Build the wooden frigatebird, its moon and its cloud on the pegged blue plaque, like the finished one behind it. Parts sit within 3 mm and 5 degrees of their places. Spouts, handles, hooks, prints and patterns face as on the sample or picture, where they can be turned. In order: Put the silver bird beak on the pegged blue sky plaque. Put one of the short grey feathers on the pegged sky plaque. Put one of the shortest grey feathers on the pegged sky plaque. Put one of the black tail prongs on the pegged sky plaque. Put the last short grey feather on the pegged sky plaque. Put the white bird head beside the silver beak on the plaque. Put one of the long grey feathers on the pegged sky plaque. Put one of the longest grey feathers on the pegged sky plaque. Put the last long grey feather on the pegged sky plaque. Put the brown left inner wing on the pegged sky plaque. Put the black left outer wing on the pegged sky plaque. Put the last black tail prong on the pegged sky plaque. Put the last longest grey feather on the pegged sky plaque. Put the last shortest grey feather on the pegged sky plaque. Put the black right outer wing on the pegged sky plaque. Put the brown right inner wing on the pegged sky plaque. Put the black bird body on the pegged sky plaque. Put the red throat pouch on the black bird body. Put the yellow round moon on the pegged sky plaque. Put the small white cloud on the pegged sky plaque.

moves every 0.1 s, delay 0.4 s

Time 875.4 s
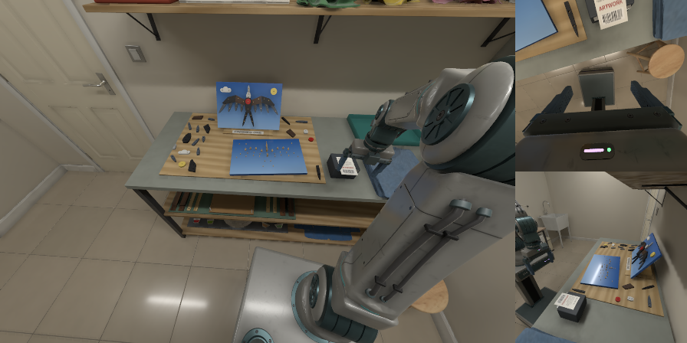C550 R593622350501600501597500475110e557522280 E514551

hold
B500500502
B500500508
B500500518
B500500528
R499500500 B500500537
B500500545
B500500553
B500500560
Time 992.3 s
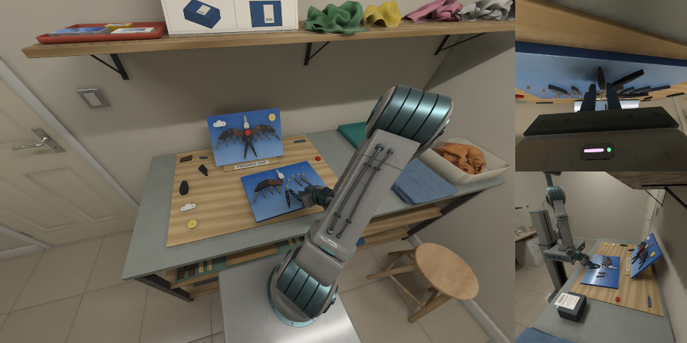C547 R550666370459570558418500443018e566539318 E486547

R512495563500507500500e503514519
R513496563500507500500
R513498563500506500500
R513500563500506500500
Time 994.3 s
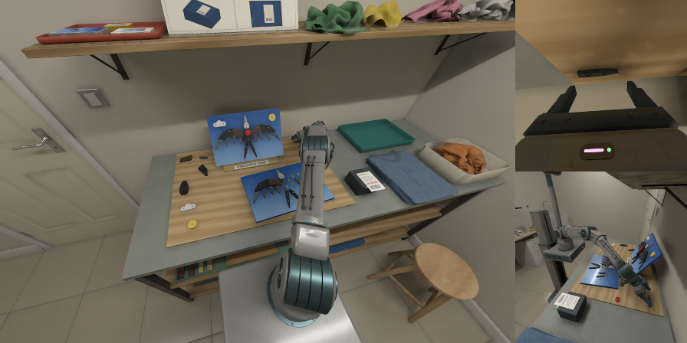C547 R572666482484571569402500478096e552596363 E486547

hold
hold
R501505500500501500500
R501509500
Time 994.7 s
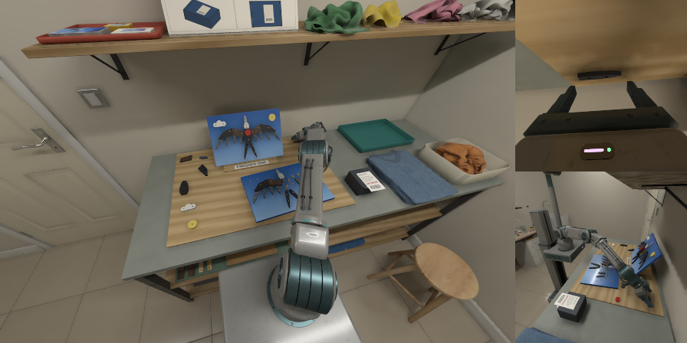C547 R572668483485570569402500478096e552600364 E486547

R501512500
R500510500
R500508500
R500504500
hold
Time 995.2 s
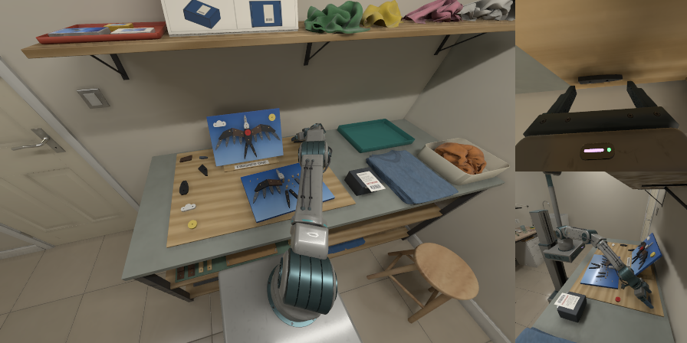C547 R573671483485570569402500479096e552601364 E486547

hold
hold
R499500500500500500486
hold
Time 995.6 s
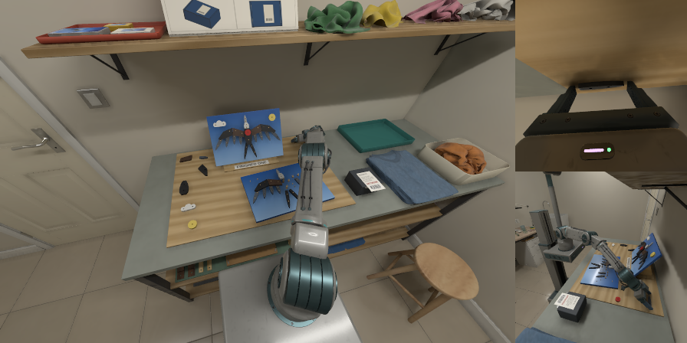C547 R573673483485570569402500479096e552603364 E486547

hold
R500500500
R500500500499500500485
hold
R500500500500500500500
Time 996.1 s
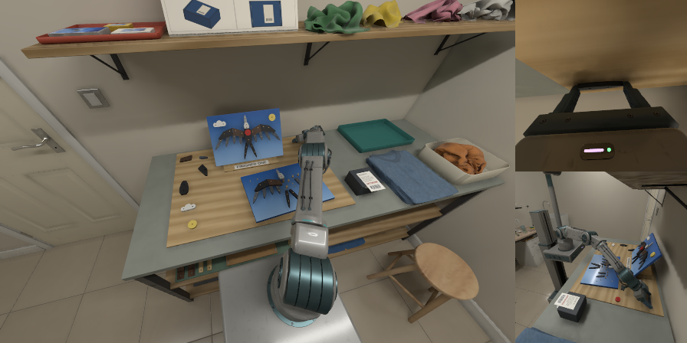C547 R573673483485570569402500479082e552603364 E486547

hold
hold
hold
R500495500
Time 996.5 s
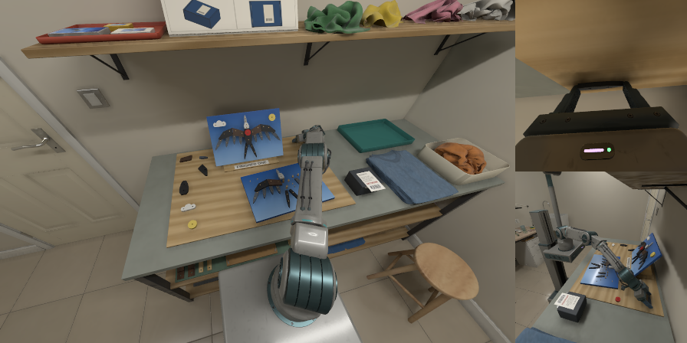C547 R573673483485571569402500479080e552603364 E486547

R499490498500499500500
R495483489500492500500
R490479476500482500500
R483481459500469500500
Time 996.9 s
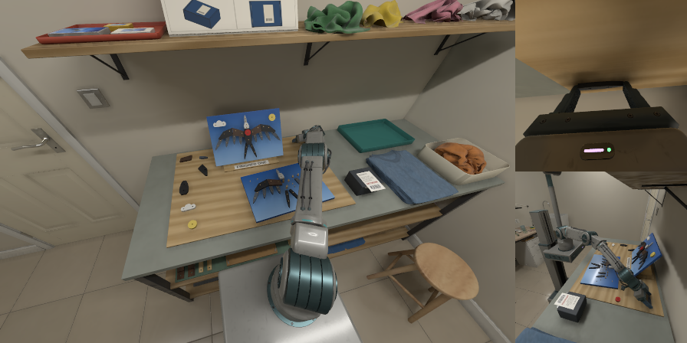C547 R573673483486571569402500479080e552603364 E486547

R477487446500459501500
R473495438500453501500
R474500437500453501500
R476506444499458501500
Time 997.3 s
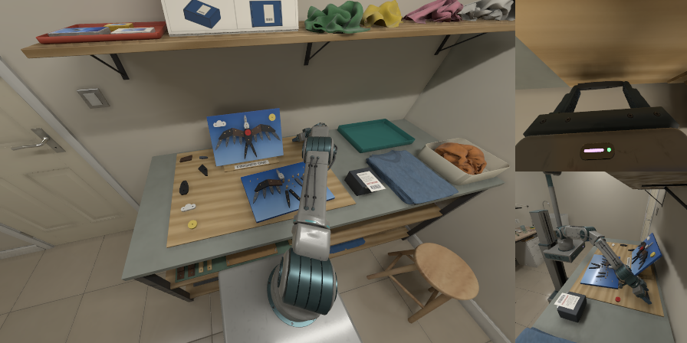C547 R570667477475571566407501464080e554595363 E486547

R481511453499465500500
R487513469499476500500
R493512483500487500500
R497508494
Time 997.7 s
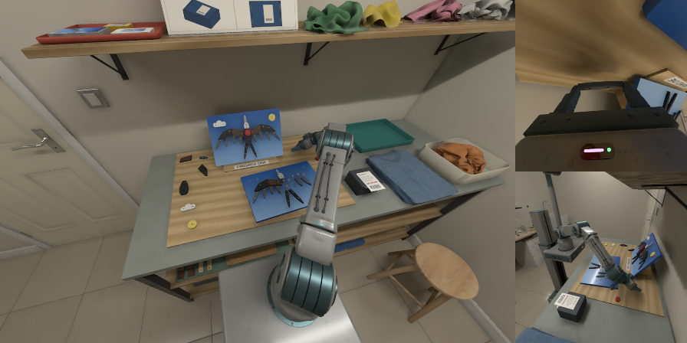C547 R560665454442571541444501417080e563585357 E486547

hold
R500500500499500500500
hold
hold
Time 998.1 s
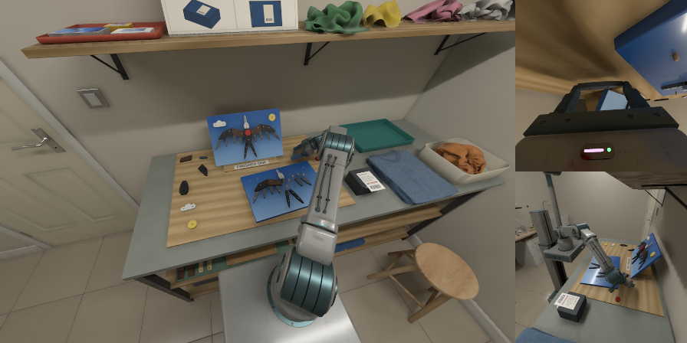C547 R556669443433571522469501405080e565588357 E486547

hold
R500505500
R500510500
R500511500
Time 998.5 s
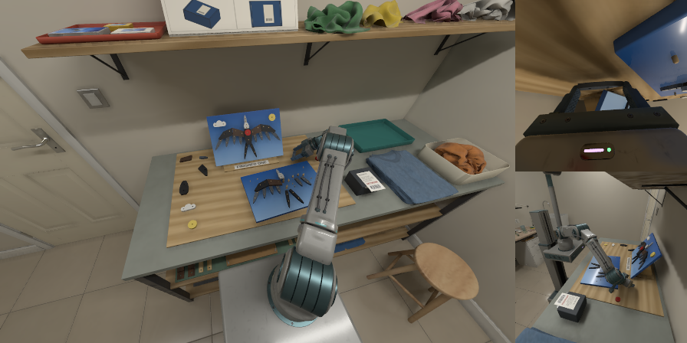C547 R556670443433571521469500405080e565589357 E486547

R500507500
hold
hold
hold
R500500500500500500510
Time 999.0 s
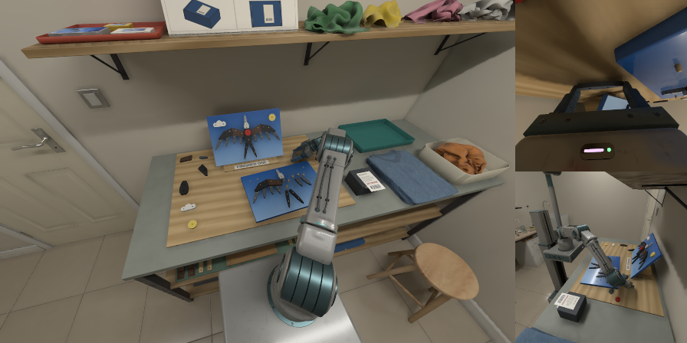C547 R556673443433571521469500405080e565591358 E486547

hold
hold
hold
R500499500
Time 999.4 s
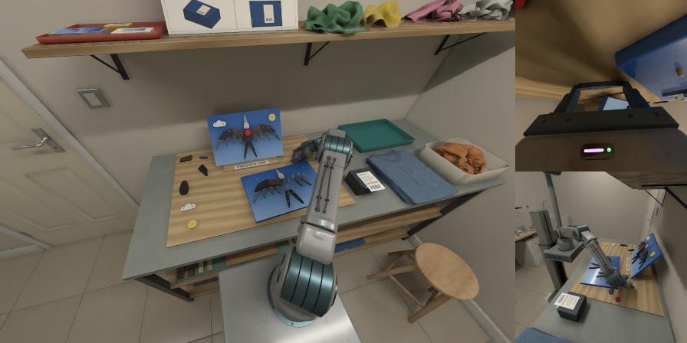C547 R556674443433571521469500405080e565591358 E486547

R500494500
R500488500500498500500
R500483498500493497500
R499481496499485493500
R497484494499474487500
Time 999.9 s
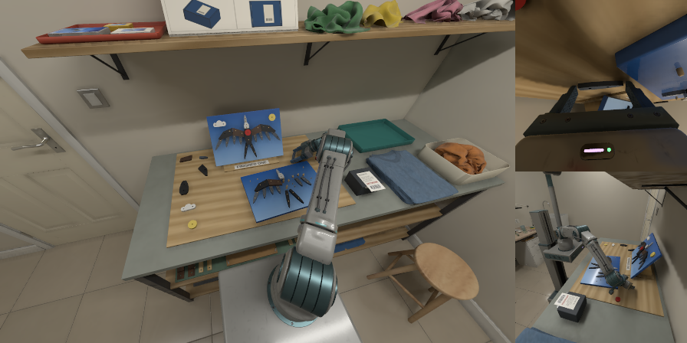C547 R556673443433571521469500405090e565591358 E486547

R497490493499466482460
R497495492501461480460
R498497492503460480460
R498499493506459481475
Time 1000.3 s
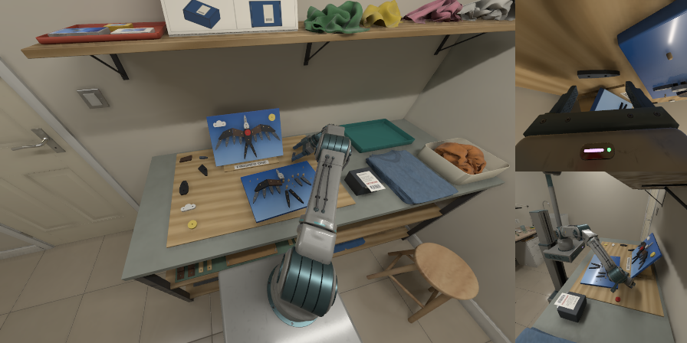C547 R555667442435575512483501402090e563590358 E486547

R498500495509460482500
R499500496512460484500
R501499498514460485500e464450493
R504500502515462487500
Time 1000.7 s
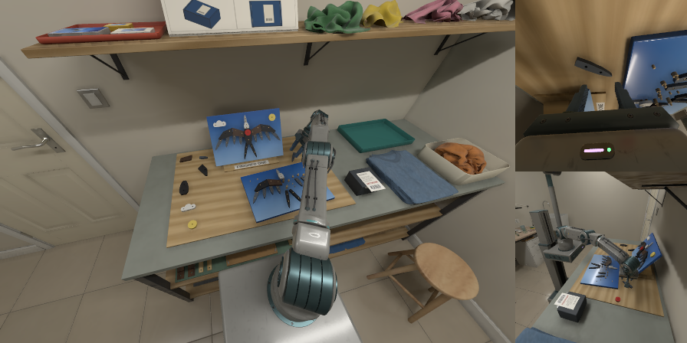C547 R555664439459590485535501406036e555601363 E486547

R505501507514466490500
R508505512512474494500
R508510515508482497500
R506514512504491498500
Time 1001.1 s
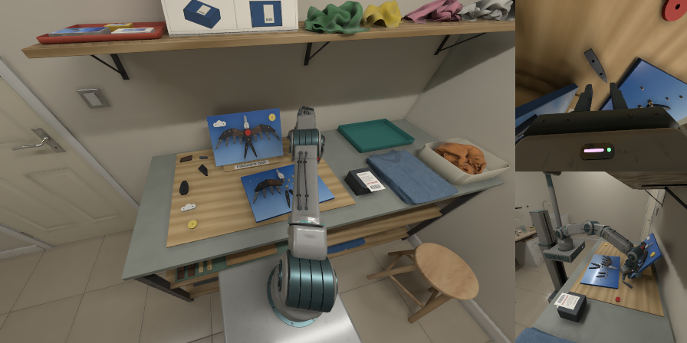C547 R554664438489599487580500440032e542588363 E486547

R503513507
hold
R500502500
hold
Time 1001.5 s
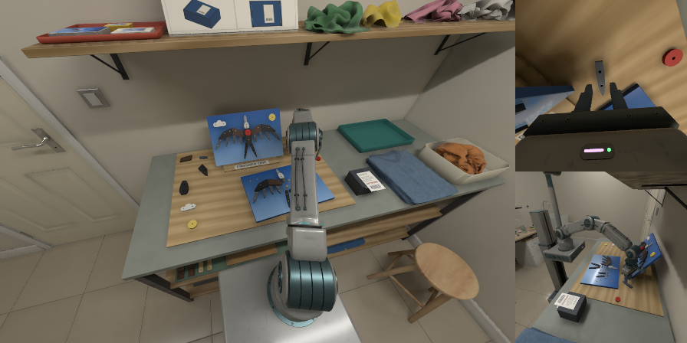C547 R557667443500600499595500469032e538581361 E486547

hold
R500500500
hold
hold
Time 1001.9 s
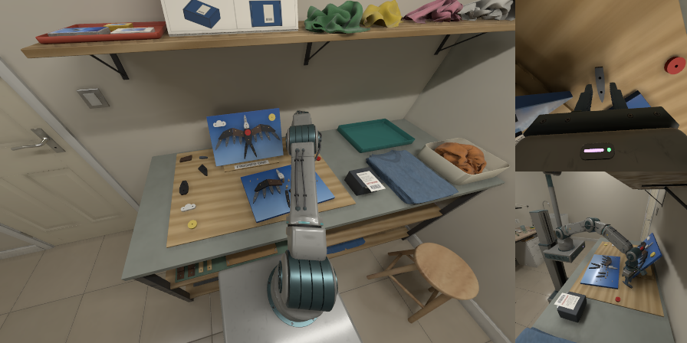C547 R558670444500600500595500470032e538584362 E486547

R499504500
R499509500
R499512500
R500511500
R500507500
R500504500
hold
